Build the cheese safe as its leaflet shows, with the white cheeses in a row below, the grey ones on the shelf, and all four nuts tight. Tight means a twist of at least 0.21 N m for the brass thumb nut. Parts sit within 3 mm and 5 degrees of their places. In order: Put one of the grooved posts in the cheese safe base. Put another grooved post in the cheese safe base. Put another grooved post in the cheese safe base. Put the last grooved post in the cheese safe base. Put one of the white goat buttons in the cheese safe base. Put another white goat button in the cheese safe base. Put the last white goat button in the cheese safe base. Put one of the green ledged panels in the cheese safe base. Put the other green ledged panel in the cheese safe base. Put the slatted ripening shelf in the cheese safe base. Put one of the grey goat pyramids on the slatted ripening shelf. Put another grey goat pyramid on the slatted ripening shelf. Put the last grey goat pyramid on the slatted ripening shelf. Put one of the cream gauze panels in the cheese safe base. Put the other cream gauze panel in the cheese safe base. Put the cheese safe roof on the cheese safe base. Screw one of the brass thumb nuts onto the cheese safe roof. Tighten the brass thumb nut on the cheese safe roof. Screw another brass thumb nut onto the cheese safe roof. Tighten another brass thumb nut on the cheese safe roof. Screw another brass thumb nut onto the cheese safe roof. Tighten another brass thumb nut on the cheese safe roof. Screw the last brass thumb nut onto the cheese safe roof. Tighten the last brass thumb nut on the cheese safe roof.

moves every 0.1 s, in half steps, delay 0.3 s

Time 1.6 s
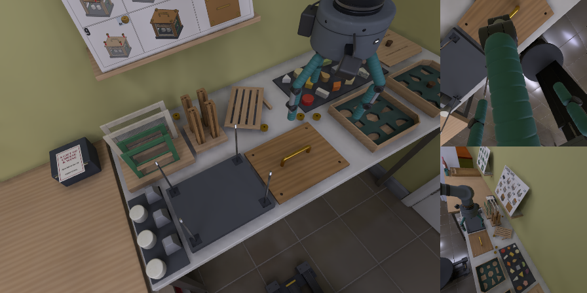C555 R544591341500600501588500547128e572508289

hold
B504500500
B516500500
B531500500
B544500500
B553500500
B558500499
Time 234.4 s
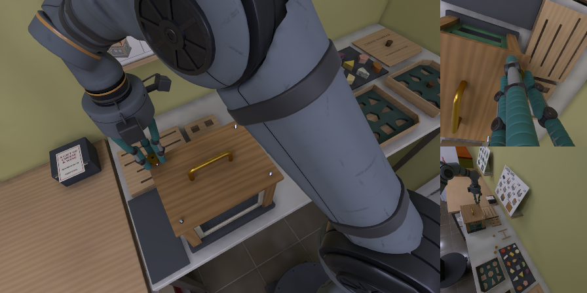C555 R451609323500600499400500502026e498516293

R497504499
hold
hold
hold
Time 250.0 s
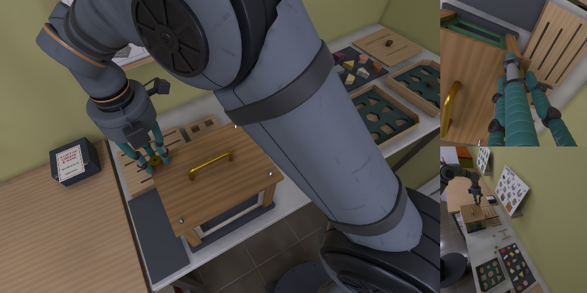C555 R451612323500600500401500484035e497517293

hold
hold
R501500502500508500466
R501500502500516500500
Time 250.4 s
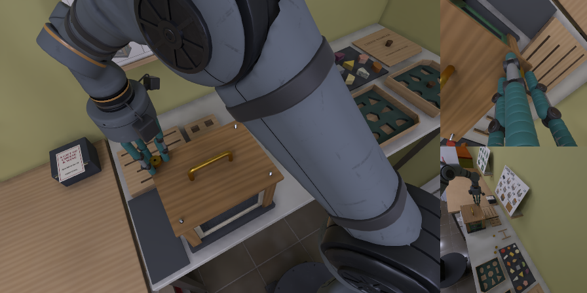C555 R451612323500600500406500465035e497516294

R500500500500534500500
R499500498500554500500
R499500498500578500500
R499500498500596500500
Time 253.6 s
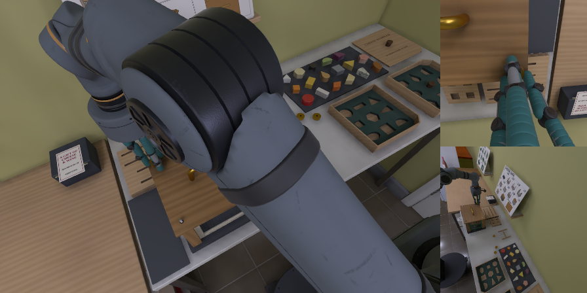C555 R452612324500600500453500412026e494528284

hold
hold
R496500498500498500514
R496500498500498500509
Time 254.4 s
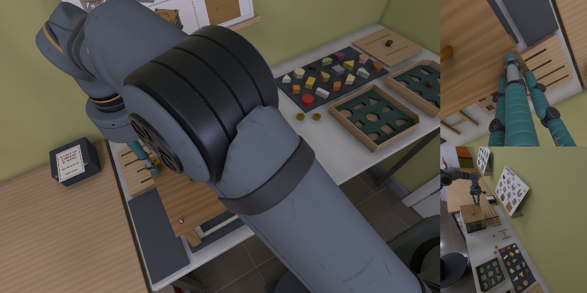C555 R451612323500600500423500436035e494530283

R501500502498410501500
R500500500498390501500
R500500500498386501500
R500498500500386500500e500492500
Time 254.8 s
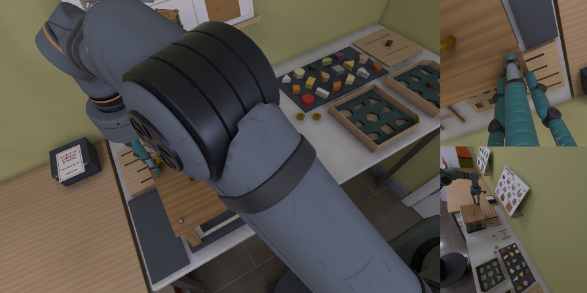C555 R451612323500600500441500419035e494530283

R500500500500386500500
R500500500498386501500
R501500502498386501500
R501500502498386501500
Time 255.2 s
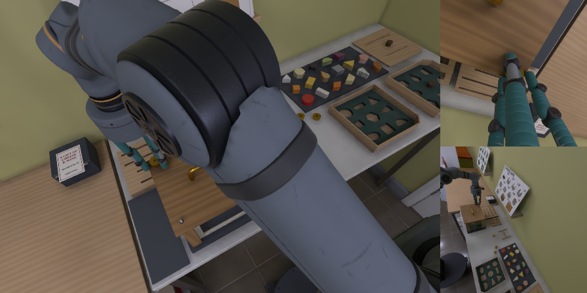C555 R451612323501600500521500402035e494527284

R500500500498386501500
R499500498498386501500
R500500500498388501500
R501500502498386501500e503494505
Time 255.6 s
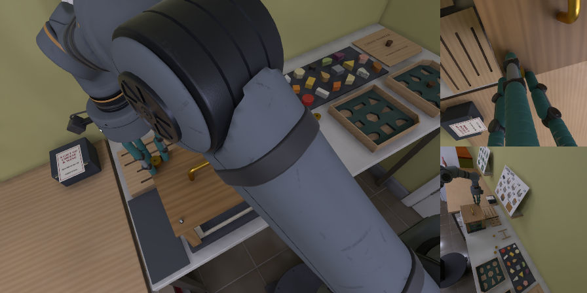C555 R451612323500600500588500452035e494524286

R500500500498386501500
R499500498500388500500
R500500500500390500500
R501500502498388501500
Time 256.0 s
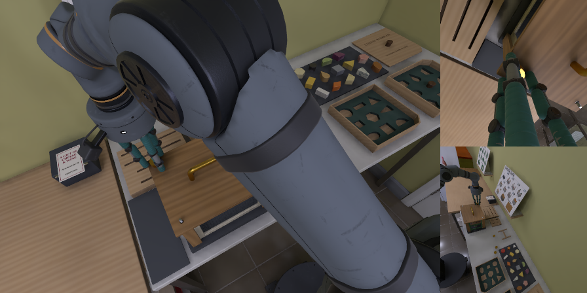C555 R451613323500600500594500534035e495522287

R503500501498388501500
R500500500498386501500
R500500500499386498500e499498506
R500500500500388500500
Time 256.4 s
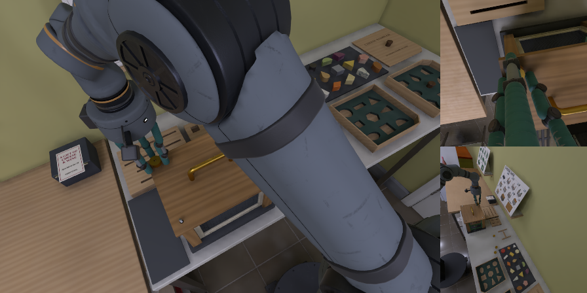C555 R451613323500600500538500593035e495520289

R499500498498388501500
R500500500498386501500
R501500502500386500500
R500500500500386500500
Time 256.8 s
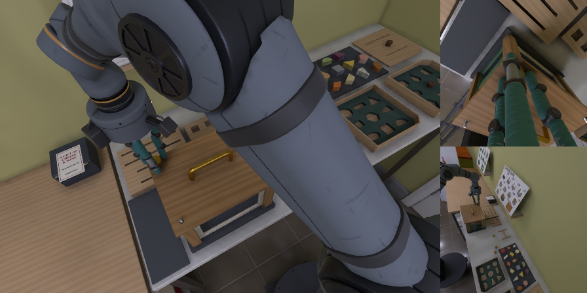C555 R451613323500600501455499589035e496518290

R500500500497386499500
R500500500497386499500
R501500502498394501500e502498503
R500500500500434500500
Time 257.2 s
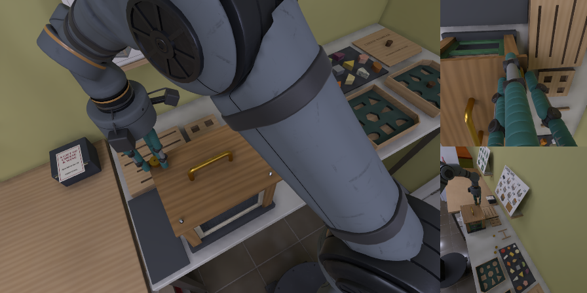C555 R451613323500600501403500525035e497517292

R501498497500476500500
hold
hold
hold
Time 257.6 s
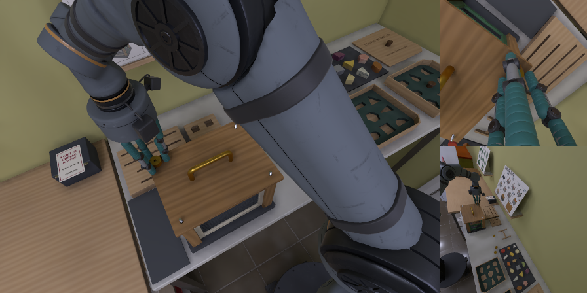C555 R451612323500600500407500465035e497517294

hold
R499500498500506500465
R500500500500516500500
R500500500500534500500
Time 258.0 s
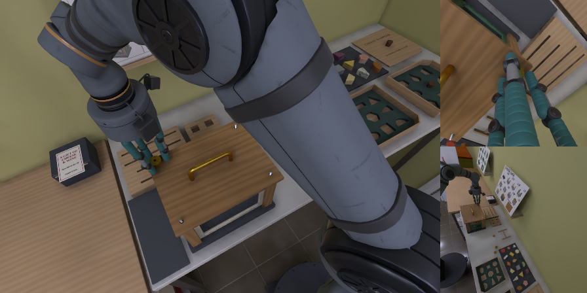C555 R451612323500600500406500465035e497516294

R500500500500554500500
R500500500502578499500
R500500500502598499500
R500500500502606499500
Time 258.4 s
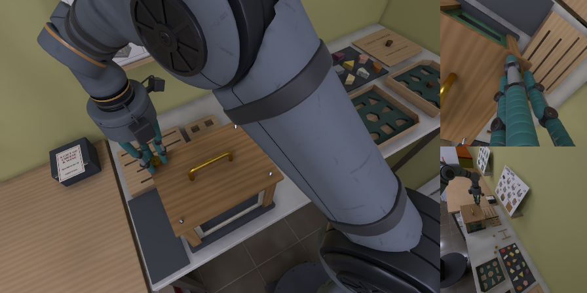C555 R451612323500600500402500482027e497517293

R500500500502608499500
R500500500502610499500
R500500500502608499500
R500500500502608499500e494510487
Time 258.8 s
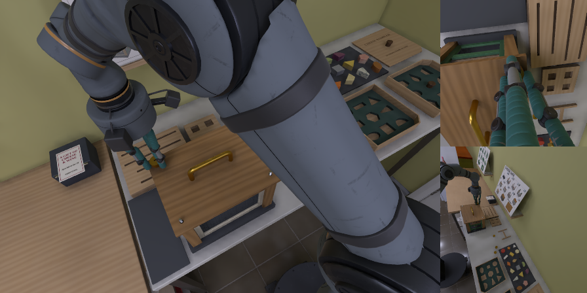C555 R451612323500600500414500552026e496517292

R500500500500608500500
R500500500502608499500
R500500500502610499500
R499500498500610500500
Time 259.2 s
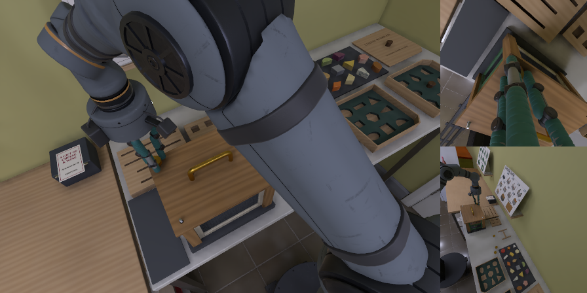C555 R451612323500600500479500598026e496518290

R499500498500608500500
R499500498502608499500
R499500498502608499500e495514489
R499500498500606500500
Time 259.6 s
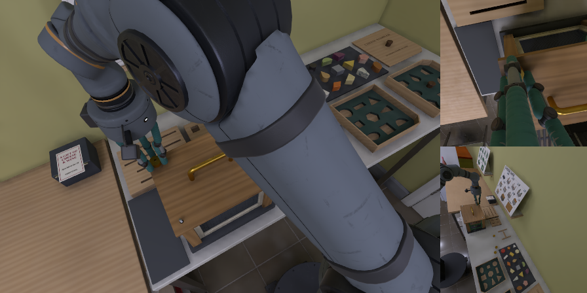C555 R451612324500600500557500582026e495520289

R499500498500606500500
R499500498502608499500
R497500499502608499500
R497500499502608499500
